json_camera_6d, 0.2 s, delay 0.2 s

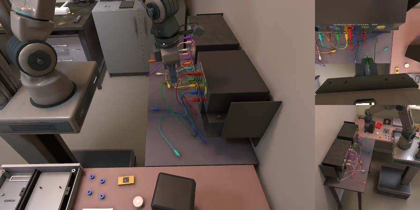R 51 -90 628, 18 70 69, 8 69 -72, 11. Base. Camera 1427, -4 -71 -70
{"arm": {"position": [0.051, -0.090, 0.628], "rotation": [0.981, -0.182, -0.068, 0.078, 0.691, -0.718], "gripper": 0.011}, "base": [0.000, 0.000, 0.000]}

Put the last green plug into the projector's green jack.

{"arm": {"position": [0.063, -0.088, 0.635], "rotation": [0.982, -0.145, -0.122, 0.015, 0.701, -0.713], "gripper": 0.000}, "base": [0.000, 0.000, 0.000]}
